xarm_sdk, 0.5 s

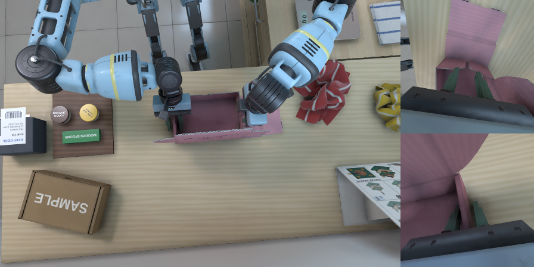R 557 -75 24, 56 -9 -82, -13 -99 1, 28. L 569 149 89, -1 -7 -100, 99 -13 0, 37. Base. Camera 695 -34 860, -12 4 -99, 21 98 2
right.set_servo_cartesian([557.1, -74.6, 23.7, 179.0, -34.7, -6.9])
right.set_gripper_position(213)
left.set_servo_cartesian([568.5, 149.3, 88.5, 179.9, 4.0, 82.5])
left.set_gripper_position(285)
base.move(0.0, 0.0, 0.0)

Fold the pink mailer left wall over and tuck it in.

right.set_servo_cartesian([556.9, -57.9, 12.4, 180.4, -16.7, -6.9])
right.set_gripper_position(368)
left.set_servo_cartesian([575.6, 194.0, 96.0, 179.2, 3.0, 54.6])
left.set_gripper_position(200)
